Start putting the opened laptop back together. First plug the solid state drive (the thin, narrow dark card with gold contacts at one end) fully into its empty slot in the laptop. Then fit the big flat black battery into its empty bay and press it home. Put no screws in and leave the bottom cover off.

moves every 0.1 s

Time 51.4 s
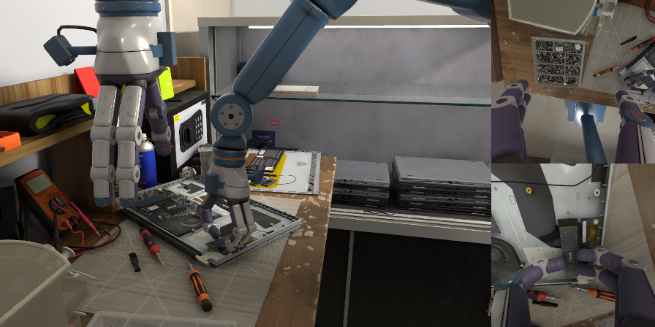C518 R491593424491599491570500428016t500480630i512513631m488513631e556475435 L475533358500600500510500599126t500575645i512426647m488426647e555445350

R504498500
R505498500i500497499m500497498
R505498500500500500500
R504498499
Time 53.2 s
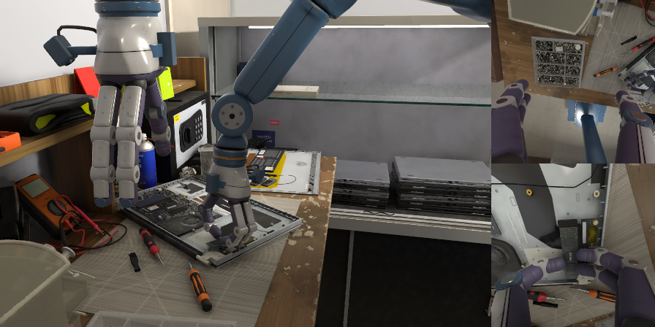C518 R491593425491599491570500428016t500480630i512513631m488513631e556474435 L474533358500600500510500599126t500575645i512426647m488426647e555445350

Rt500499500i500501500m500501500
R503499498t500497500i500503500m500503500
Rt500495500i500505500m500505500
Rt500497500i500507500m500507500
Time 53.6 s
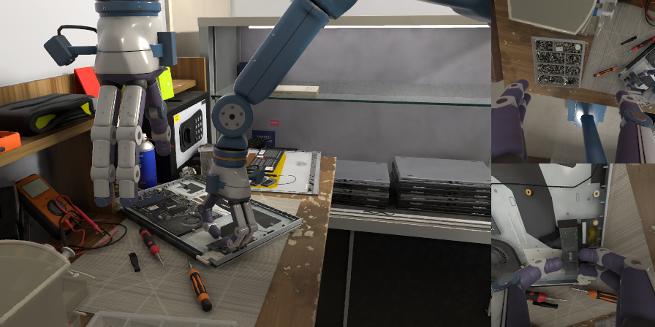C518 R491593425491599491570500428022t500477630i512516631m488516631e556475435 L475533358500600500510500599126t500575645i512426647m488426647e555445350

Rt500500499
Ri500504500
Ri500503500
R503498499t500501500i500503500
hold
R503497499i500503501
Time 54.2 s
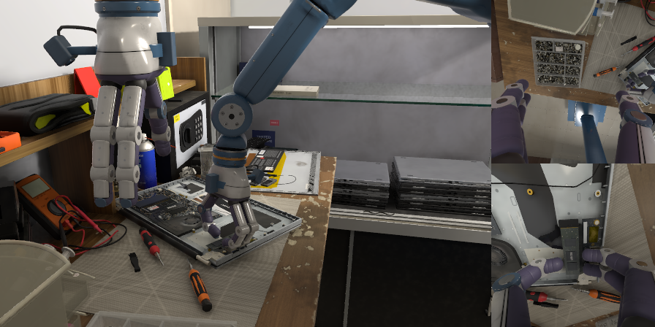C518 R491593425491599491570500428025t500478629i512520630m488521631e556475436 L474533358500600500510500599126t500575645i512426647m488426647e555445350

R503495499t500503500i500500501m500498500
R502494500501499499500t500502500i500499500
R502495501502499497500t500503499i500497499m500498499
R503497501503499497500t500500501i500499500m500499500
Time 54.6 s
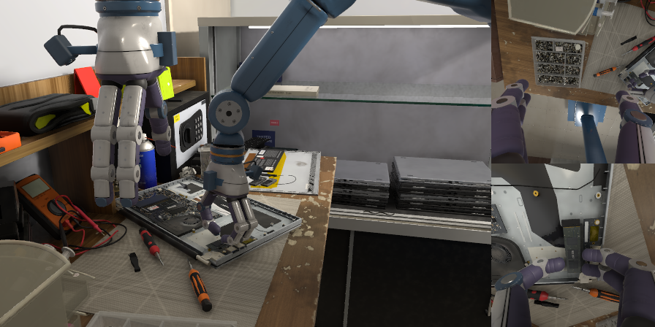C518 R491592425493600493570500429022t500480629i512520630m488519631e556475436 L475533358500600500510500599126t500575645i512426647m488426647e555445350

R504498500502500498500t500504500i500495500m500495500
R504499499502500498500
R504499499t500504500i500495500m500495500
R504500499501499498500t500503500i500496500
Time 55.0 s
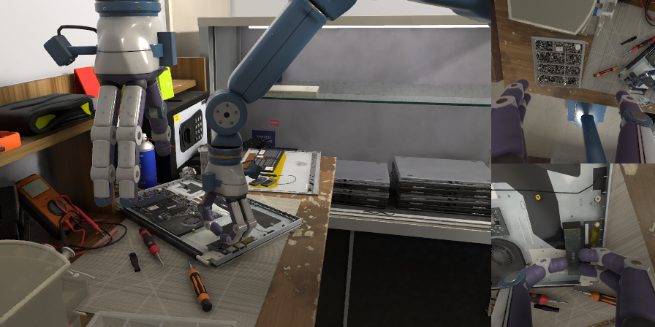C518 R491592426496600496570500428014t500484629i512515630m488515631e556476435 L475533358500600500510500599126t500575645i512426647m488426647e555445350

R504501499501499498500t500499500i500499500m500499500
R504503499502500498500t500499500i500499500m500499500
R504503499t500500499i500499500
R503503499501500499500t500501500
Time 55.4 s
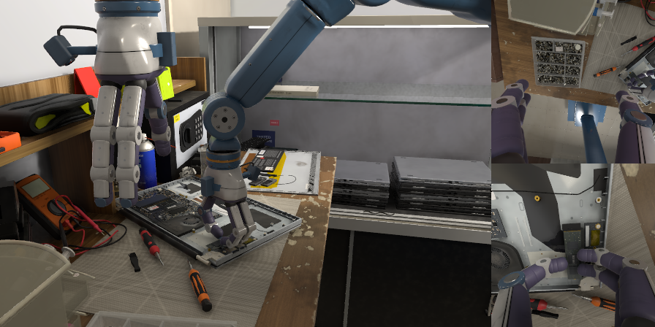C518 R491594426499600499570500428012t500484629i512513630m488513630e555478435 L474533358500600500510500599126t500575645i512426647m488426647e555445350

R503502499t500501500m500499500
R504502499t500503499i500498499m500498499
R504504499500499499500
R504505499
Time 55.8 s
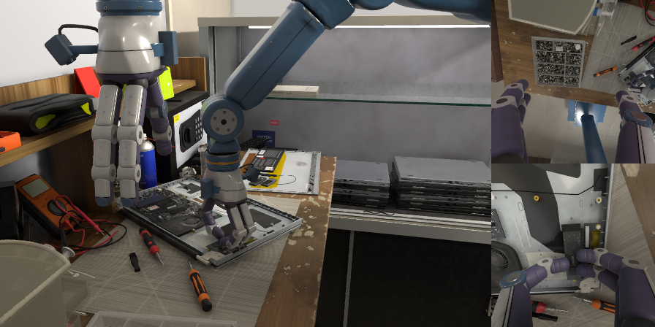C518 R491594426500600500570500429008t500487628i512512629m488512629e555480435 L475533358500600500510500599126t500575645i512426647m488426647e555445350

R503505499500500500500m500498500
R503506499m500499501
Ri500499501
R504505499
hold
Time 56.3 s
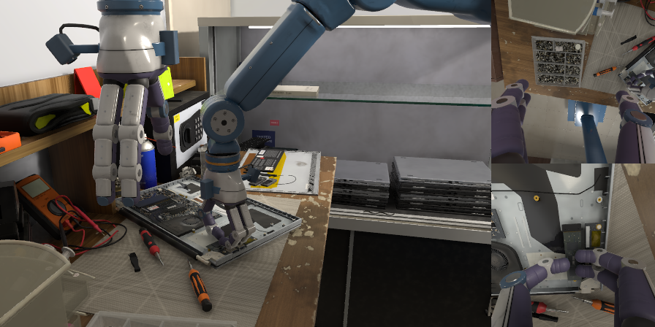C518 R491595426499600500570501428006t500487627i512511628m488510628e555480435 L475533358500600500510500599126t500575645i512426647m488426647e555445350

hold
R504502499
R504498499
R503493499t500500501
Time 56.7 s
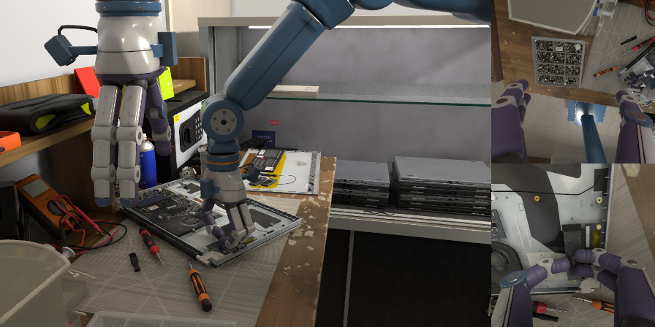C518 R491594426500600500570500429006t500487628i512510629m488510629e555480435 L475533358500600500510500599126t500575645i512426647m488426647e555445350

R503487500t500498501i500503501m500503501
R501481503t500487502i500515501m500515501
R498477508t500490502i500511502m500511502
R494479515t500489501i500512501m500512501
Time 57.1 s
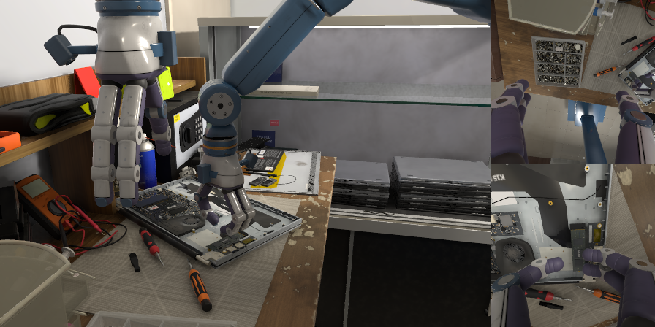C518 R490587429500600500570500429026t500478630i512521631m488521631e556475436 L475533358500600500510500599126t500575645i512426647m488426647e555445350

R492482520t500486503i500514503m500514503
R490486522i500512503
R490489521
R495494514
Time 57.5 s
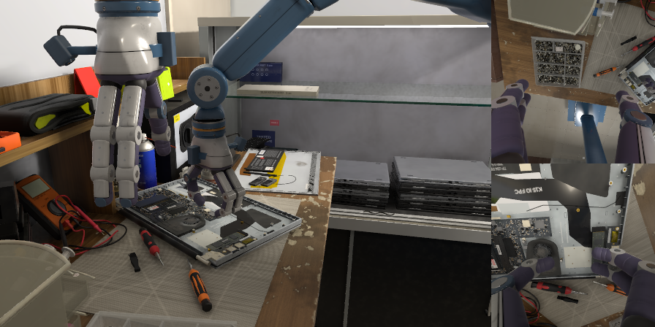C518 R485582438500600500570500429051t500465632i512533634m488533633e554474442 L474533358500600500510500599126t500575645i512426647m488426647e555445350

hold
hold
hold
hold
hold
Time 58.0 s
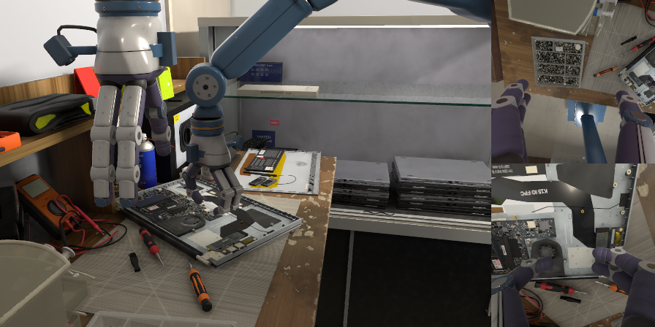C518 R484582439500600500570500429052t500465633i512534634m488534633e554475443 L475533358500600500510500599126t500575645i512426647m488426647e555445350

hold
R503498498
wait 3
Rt500499501i500501501m500501501
Rt500493506i500507506m500508506
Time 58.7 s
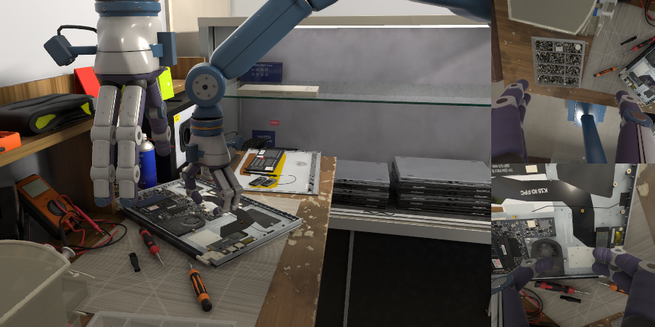C518 R484582439500600500570500429054t500464633i512535634m488535634e554475443 L475533358500600500510500599126t500575645i512426647m488426647e555445350

Rt500480512i500521512m500521512
Rt500470512i500532512m500532512
Rt500470506i500529506m500529506
Ri500515502m500515502
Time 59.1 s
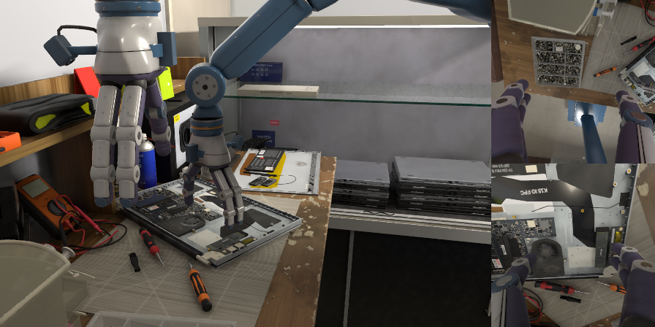C518 R484582439500600500570500429114t500434646i512566647m488566647e554475443 L475533358500600500510500599126t500575645i512426647m488426647e555445350

Rt500490499i500508499m500508499
Rm500504500
Rt500499500
R504497500t500508500i500492500m500490500
R506493505t500513500i500488500m500487500
R508490512500504500500t500511500i500488500m500489500
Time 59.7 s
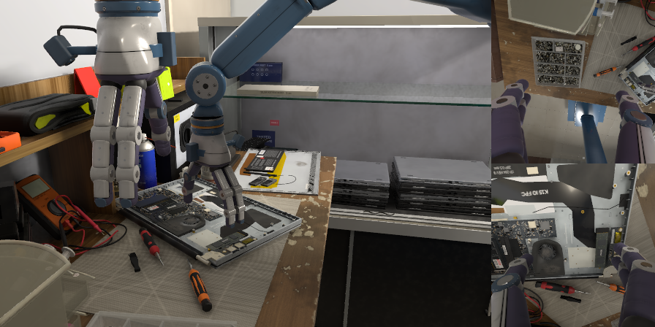C518 R485582439500600500570500429116t500432646i512566647m488565647e554473444 L474533358500600500510500599126t500575645i512426647m488426647e555445350

R510491520500511500500t500509500i500489500m500489500
R513494527500519500500t500507500i500489500m500489500
R515496534500524500500t500506500i500489500m500489500
R517497540500528500500t500506500i500489500m500489500
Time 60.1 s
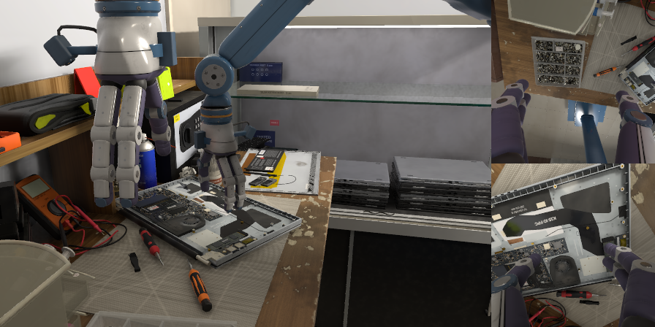C518 R488579448500600500555500417095t500442646i512554647m488554647e555467449 L475533358500600500510500599126t500575645i512426647m488426647e555445350

R517497543500529500500t500506500i500489500m500489500
R517496543500528500500t500507500i500490500m500490500
R518496544500528500500t500508500i500495500m500496500
R518497543501528500500t500509500i500496500m500496500
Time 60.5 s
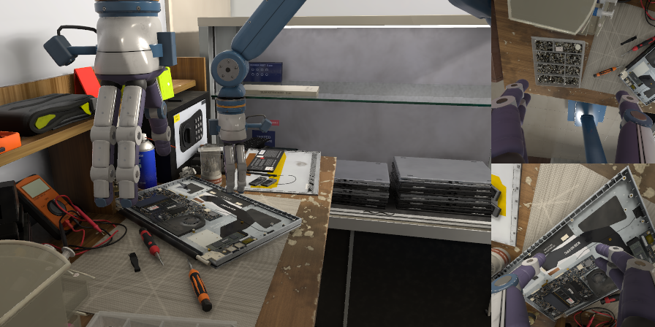C518 R495578468500600499512499401073t500451646i512541647m488541647e558462462 L474533358500600500510500599126t500575645i512426647m488426647e555445350

R517497543501528500500t500509500
R517497543501529500500t500500499i500496500m500496500
R516497543501529500500t500500499i500499500m500499500
R516498543501529500500t500503499i500497499m500497499
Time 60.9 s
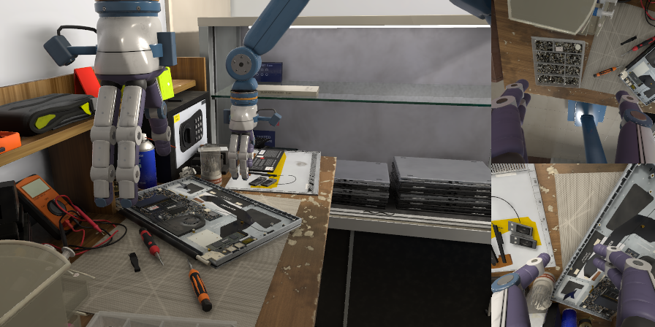C518 R501578486500600500471500404065t500456645i512538647m488538647e562459476 L475533358500600500510500599126t500575645i512426647m488426647e555445350

R515497543501528500500t500501500i500501500m500501500
R516498544501529499500t500503500m500501500
R515499545501529499500
R514499545501529500500
